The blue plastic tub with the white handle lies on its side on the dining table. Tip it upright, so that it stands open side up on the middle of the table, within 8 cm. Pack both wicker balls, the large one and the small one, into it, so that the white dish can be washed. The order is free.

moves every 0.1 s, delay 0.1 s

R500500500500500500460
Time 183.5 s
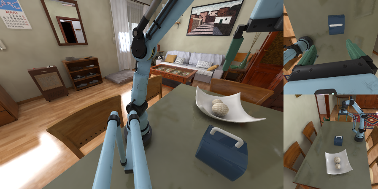C532 R566519306511599511581498441094

R502507500497496499460
R505518500494490497460
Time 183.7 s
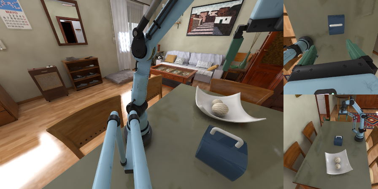C532 R566519305511599510581497442094

R509533499487481494500
R513545498482472492463
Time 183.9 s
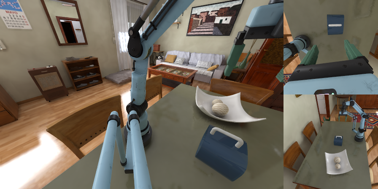C532 R568525305513599505587491451068

R516552498476465490500
R517555498474460489500
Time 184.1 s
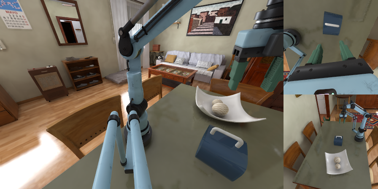C532 R570532305517598497593483467047

R518554499473459488500
R518554501473458488500
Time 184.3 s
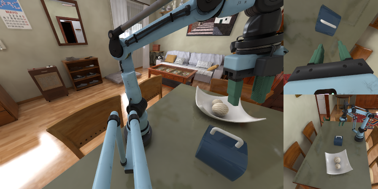C532 R573543305527595486596472496046

R517553504473460488500
R516552507475462489500
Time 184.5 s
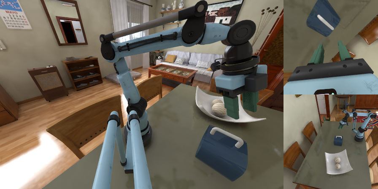C532 R578556305543587477587466535046

R513545508479468491500
R511536508484476494500
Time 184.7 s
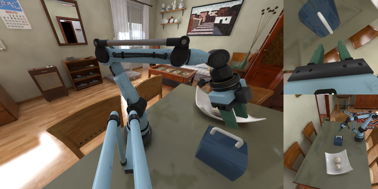C532 R580563306552582475578467554046

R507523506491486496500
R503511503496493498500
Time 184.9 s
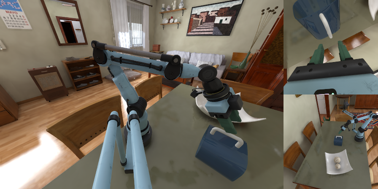C532 R582570308559577475566471569046

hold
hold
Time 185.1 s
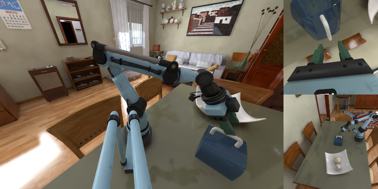C532 R582571308560576476565471570046

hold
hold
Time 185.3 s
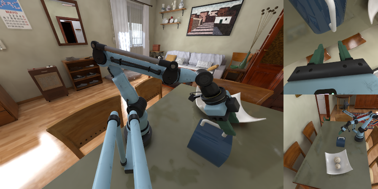C532 R582571308560576476565471571046

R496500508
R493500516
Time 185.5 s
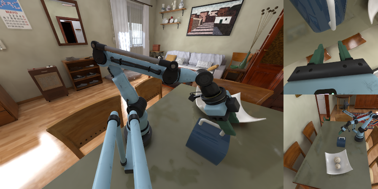C532 R582571308560576476565471570046

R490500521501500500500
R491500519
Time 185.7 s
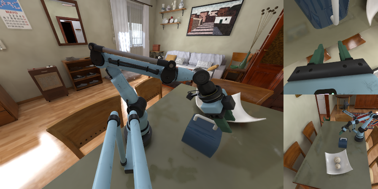C532 R580571312560576476565471570046

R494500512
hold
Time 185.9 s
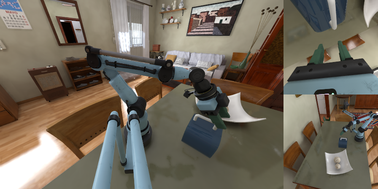C532 R579571315560576476565471570046

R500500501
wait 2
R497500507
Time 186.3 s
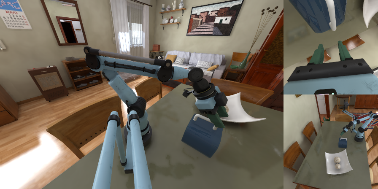C532 R578571316560576477565470570046

R494500514
R491500521500499500500
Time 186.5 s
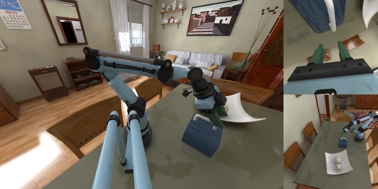C532 R578571317560576477565470570046

R490500523501498500500
R490501522501498500500
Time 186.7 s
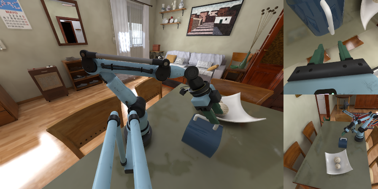C532 R576571321560576477564470571046

R492501518
R495500511500499500500
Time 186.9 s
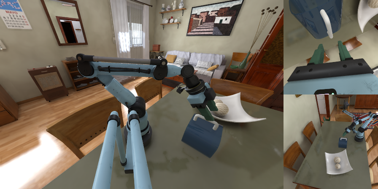C532 R574571325561576478564470571046

hold
hold
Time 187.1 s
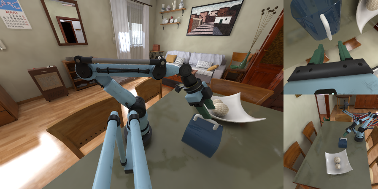C532 R573571327561576478563470571046

hold
R502509502500500500488
R503519504
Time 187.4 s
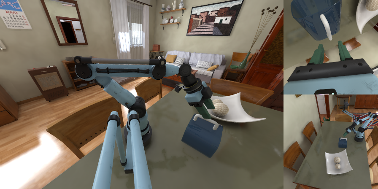C532 R573571327561576479563470572046

R504525506500500499500
R504525506
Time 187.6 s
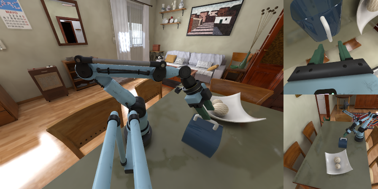C532 R574575328561576478563470572034

R504521505
R503516504
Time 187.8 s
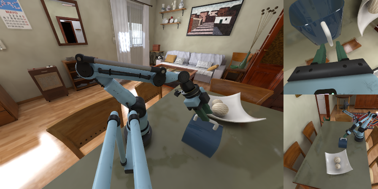C532 R575579329561576478563469572034

R502510502
R501507502
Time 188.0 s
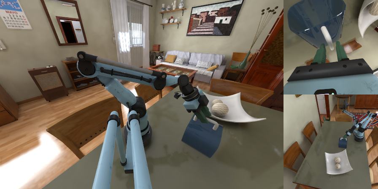C532 R575582330562576478563469572034

hold
hold
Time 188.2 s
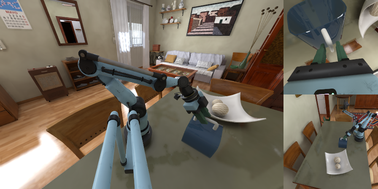C532 R576584330562576478563469572034

hold
R501500500500500500466
hold
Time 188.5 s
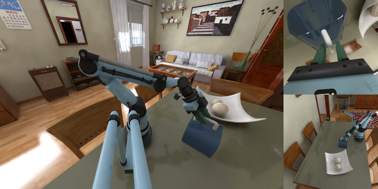C532 R576584330561576478563469572034

hold
hold
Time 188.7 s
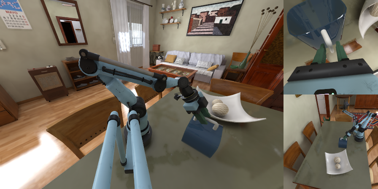C532 R576584330561576478563469572034

hold
hold
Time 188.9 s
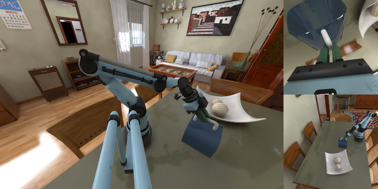C532 R576584330561576478563469572013

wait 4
R501494497503502501500
R502488493506503502500
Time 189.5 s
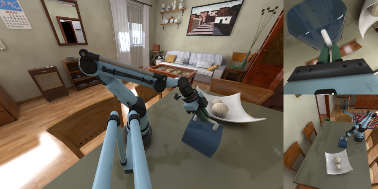C532 R576584330561576478563469572013

R505485487510506504500
R507486482513507505500
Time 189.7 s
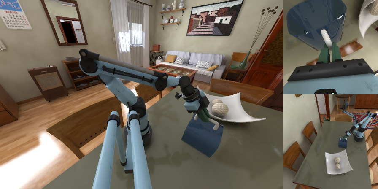C532 R576582329560578480565468569013

R508488478516509505500
R508490477517510505500
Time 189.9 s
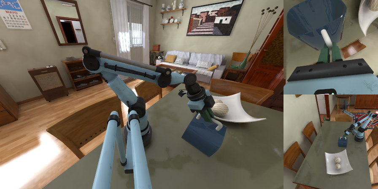C532 R577580326556581484569465563013

R508493476517511505500
R507495477518510506500
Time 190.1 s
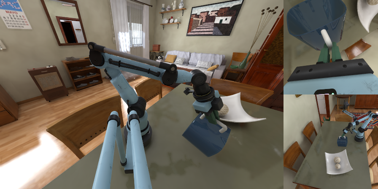C532 R579578322553585491574460554013

R506498477518510506500
R506499477518510506500
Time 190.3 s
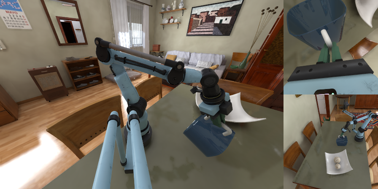C532 R580577317548588500580457541013

R505501477518510506500
R505502477518510507500
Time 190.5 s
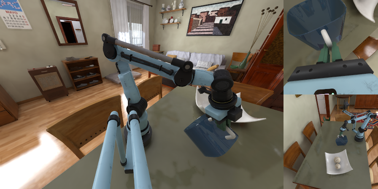C532 R581577313545589506583456533013

R504505478518510507500
R503507479518510506500
